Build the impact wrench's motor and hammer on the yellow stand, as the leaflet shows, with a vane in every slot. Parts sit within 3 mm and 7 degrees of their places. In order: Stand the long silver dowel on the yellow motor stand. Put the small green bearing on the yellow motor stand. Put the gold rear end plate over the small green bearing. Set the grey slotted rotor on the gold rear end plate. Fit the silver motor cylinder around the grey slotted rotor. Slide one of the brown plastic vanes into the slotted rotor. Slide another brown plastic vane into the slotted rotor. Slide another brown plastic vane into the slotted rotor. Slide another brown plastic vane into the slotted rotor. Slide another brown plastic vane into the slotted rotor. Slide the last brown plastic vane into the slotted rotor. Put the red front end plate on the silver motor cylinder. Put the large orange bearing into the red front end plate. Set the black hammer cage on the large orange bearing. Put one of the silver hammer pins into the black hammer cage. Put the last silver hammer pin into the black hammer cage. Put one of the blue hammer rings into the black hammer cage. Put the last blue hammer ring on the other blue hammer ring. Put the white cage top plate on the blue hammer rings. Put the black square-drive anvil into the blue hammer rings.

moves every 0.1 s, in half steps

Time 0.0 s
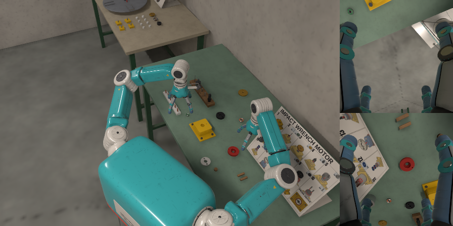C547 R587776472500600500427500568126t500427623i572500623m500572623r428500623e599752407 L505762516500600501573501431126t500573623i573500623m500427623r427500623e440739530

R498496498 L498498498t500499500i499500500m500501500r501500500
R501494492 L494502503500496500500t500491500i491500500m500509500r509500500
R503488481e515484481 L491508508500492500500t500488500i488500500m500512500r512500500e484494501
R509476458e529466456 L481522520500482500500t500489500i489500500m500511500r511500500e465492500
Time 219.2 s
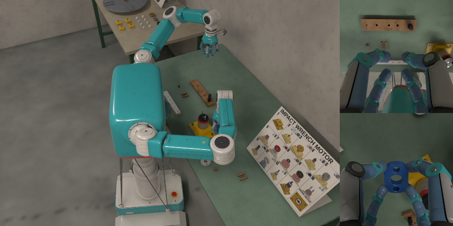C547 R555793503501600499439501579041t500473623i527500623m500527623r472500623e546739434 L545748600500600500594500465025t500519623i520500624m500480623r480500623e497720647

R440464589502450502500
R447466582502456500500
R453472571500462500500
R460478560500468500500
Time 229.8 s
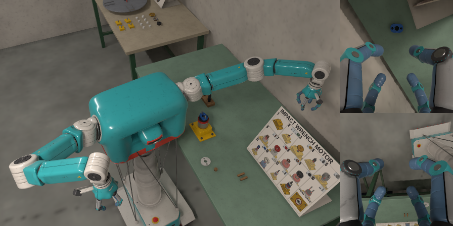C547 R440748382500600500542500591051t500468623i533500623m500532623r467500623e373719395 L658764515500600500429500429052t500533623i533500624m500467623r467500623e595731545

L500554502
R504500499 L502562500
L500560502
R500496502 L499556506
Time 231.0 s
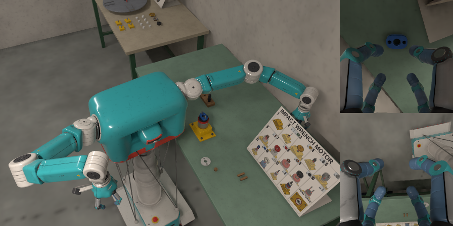C547 R440748383500600500543500591051t500468623i533500623m500532623r467500623e372719395 L658805516500600500429500430052t500533623i533500624m500467623r467500623e595742552

L500558502
L498556502
L498552502
L500536502
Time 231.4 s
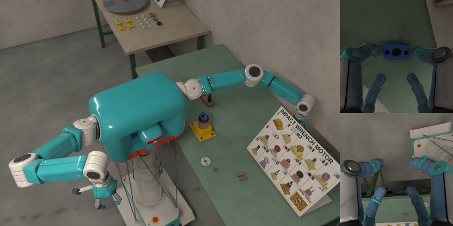C547 R440748383500600500543500591051t500468623i533500623m500532623r467500623e372719395 L658817516500600500429500430052t500533623i533500624m500467623r467500623e596747551

L500524500
hold
L498500502
hold
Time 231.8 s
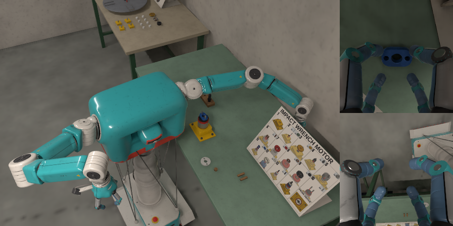C547 R440748383500600500543500591051t500468623i533500623m500532623r467500623e372719395 L658822516500600500429500430052t500533623i533500624m500467623r467500623e596749550

hold
L500484500
L500466498
L500440498500498500500
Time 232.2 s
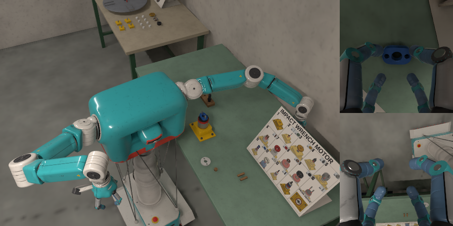C547 R440748383500600500543500591051t500468623i533500623m500532623r467500623e372719395 L658819516500600500429500430052t500533623i533500624m500467623r467500623e596747550

L499416496500496500500
L499394494500496500500
L499382494500496500500
L499376496500494500500
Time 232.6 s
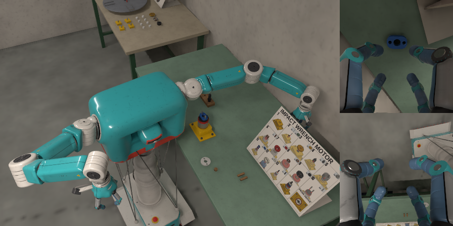C547 R440748383500600500543500591051t500468623i533500623m500532623r467500623e372719395 L658798515500600500431500428052t500533623i533500624m500467623r467500623e595740551

L499378496500494502500
L499384494500496502500e498468474
L499394494500496500500
L499408496
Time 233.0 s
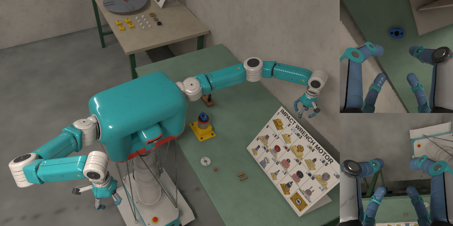C547 R440748383500600500543500591051t500468623i533500623m500532623r467500623e372719395 L658774514500600500433500426052t500533623i533500624m500467623r467500623e595734547

L500430498500498500500
L500452498
L500470498
L498484500
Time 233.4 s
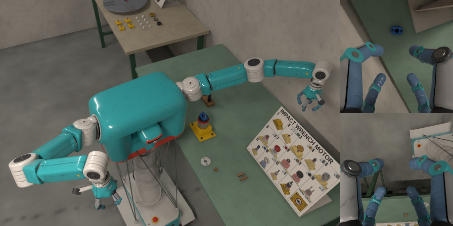C547 R440748383500600500543500591051t500468623i533500623m500532623r467500623e372719395 L658763513500600500434500425052t500533623i533500624m500467623r467500623e595730542

hold
L500496502500498500500
hold
hold
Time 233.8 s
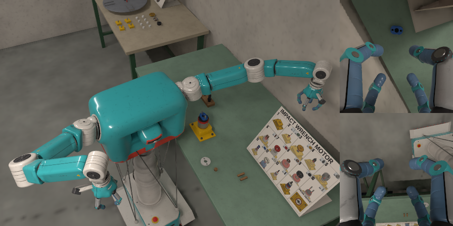C547 R440748383500600500543500591051t500468623i533500623m500532623r467500623e372719395 L658762513500600500434500424052t500533623i533500624m500467623r467500623e595730541

hold
hold
B498499501
B493499502
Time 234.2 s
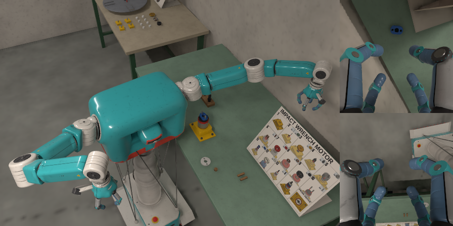C547 R440748383500600500542500591051t500468623i533500623m500532623r467500623e372719395 L658762513500600500435500424052t500533623i533500624m500467623r467500623e594730542

B491500501
hold
hold
hold
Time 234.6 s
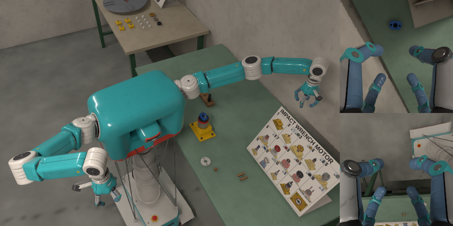C547 R439748385500600500542500591051t500468623i533500623m500532623r467500623e372719397 L656762517500600500435500424052t500533623i533500624m500467623r467500623e593730545

hold
hold
hold
hold
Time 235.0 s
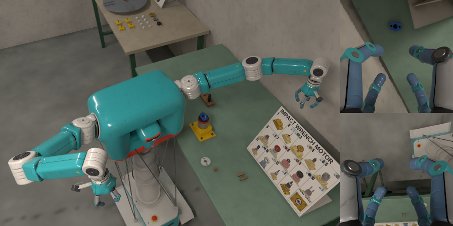C547 R439748386500600500542500591051t500468623i533500623m500532623r467500623e372719397 L656762517500600500435500424052t500533623i533500624m500467623r467500623e593730544

hold
hold
hold
L503498504500508500500
